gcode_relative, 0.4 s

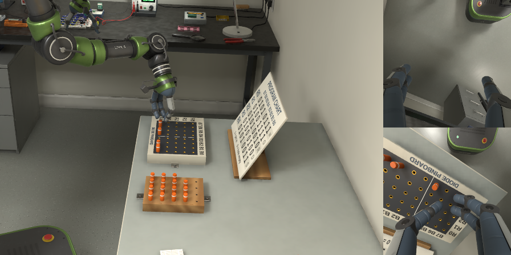R 522 -195 83, 0 0 -100, -21 98 0, 16, tips 0 -16 145, 12 20 147, -12 13 145. L 442 594 138, 0 0 -100, -100 0 0, 126, tips 0 75 145, 12 -74 147, -12 -74 147. Base. Camera -85 -1659 895, 39 79 -47, 91 -41 5

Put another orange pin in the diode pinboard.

T1 G91 G1 X-15.9 Y-88.9 Z2.9 A0.0 B0.0 C0.0 S18.4
T1 M100 (thumb) 0.0 -0.9 0.5
T1 M100 (index) 0.0 -2.3 0.1
T2 G91 G1 X0.0 Y-0.4 Z0.2
